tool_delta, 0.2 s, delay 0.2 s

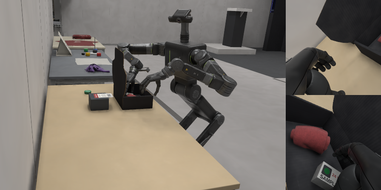R -70 548 1732, -7 98 -16, -45 -17 -87, 89, tips 15 -5 124, 21 99 126, 4 98 125, -13 98 122, -28 98 105. L 59 441 1426, -21 98 -1, 98 21 3, 60, tips 15 -9 124, 21 -85 126, 4 -84 125, -12 -85 121, -27 -86 110. Base. Camera 594, 2 31 95, 100 -5 0

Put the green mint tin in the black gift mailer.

R495507410500500500501t500500500i500499500m500499501r500500500l500499500 L500500500500500500499t500501500i500500500l500500500 B500500500
